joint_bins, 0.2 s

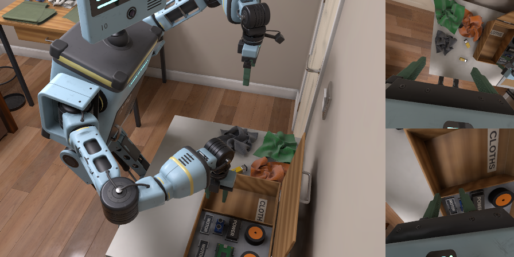R joints 100 47 -82 102 80 -90 -34, 499 -241 122, 0 -1 -100, 100 -3 0, 44. L joints 146 21 -105 80 -60 94 -125, 522 110 385, 0 0 -100, 0 -100 0, 110. Torso joints 436. Base. Camera 643 -932 1096, -22 69 -69, 96 29 -2

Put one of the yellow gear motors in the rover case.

127 115 126 140 126 127 158 102 128 128 128 128 128 128 128 255 128 128 128 128
